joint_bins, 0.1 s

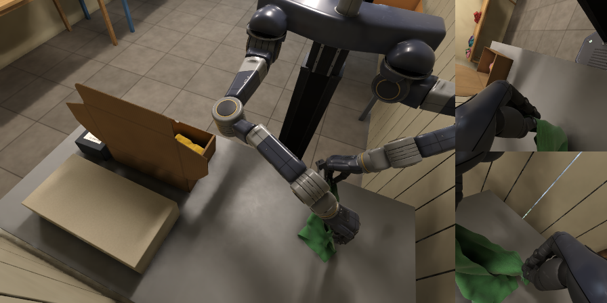R joints -5 79 -78 54 103 -61 -45, 494 188 931, -1 9 -100, -10 99 9, 0, tips 15 43 124, 22 48 125, 5 52 126, -12 47 122, -28 49 109. L joints 68 98 -100 121 116 -49 -78, 352 144 933, 34 -3 -94, 37 92 11, 0, tips 14 -43 124, 22 -49 125, 2 -48 126, -12 -47 122, -28 -49 109. Torso joints 549. Base. Camera 858 -24 1642, -55 -21 -81, -40 92 4

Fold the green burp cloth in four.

134 130 129 134 128 126 131 0 128 128 128 128 128 128 128 128 128 128 128 128 128 128 128 119 129 135 124 132 117 127 0 128 128 128 128 128 128 128 128 128 128 128 128 128 128 128 128 128 128 128
